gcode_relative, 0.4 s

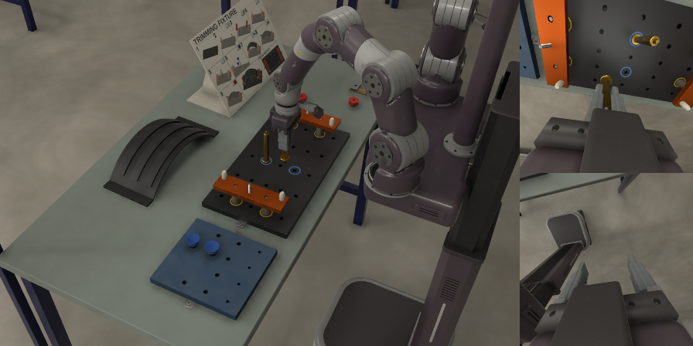R 76 -442 301, 0 -1 -100, 0 -100 1, 74. L 405 36 182, -1 1 -100, 0 -100 -1, 16. Base. Camera -126 1232 1320, 33 -64 -69, -89 -46 0

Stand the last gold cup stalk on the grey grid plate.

T1 G91 G1 X-0.3 Y-0.3 Z-0.1
T2 G91 G1 X-5.4 Y-55.5 Z-45.0 A0.1 B0.0 C-0.1 S0.0
